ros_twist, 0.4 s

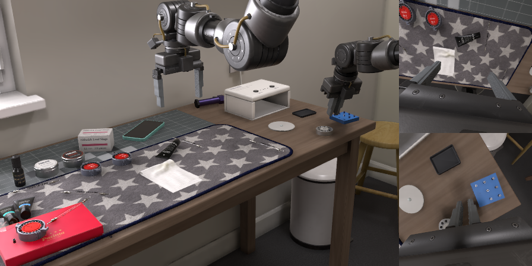R 506 -303 45, 32 -10 -94, -30 -95 0, 13. L 595 217 182, 0 0 -100, 0 -100 0, 110. Camera -391 874 546, 75 -55 -37, -60 -80 -4

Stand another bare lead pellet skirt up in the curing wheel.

right_twist: {linear: {x: 0.057, y: -0.086, z: -0.020}, angular: {x: 0.00, y: 0.00, z: 0.05}}
right_gripper: {position: 0.013}
left_twist: {linear: {x: 0.000, y: 0.000, z: 0.000}, angular: {x: 0.00, y: 0.00, z: 0.00}}
left_gripper: {position: 0.110}
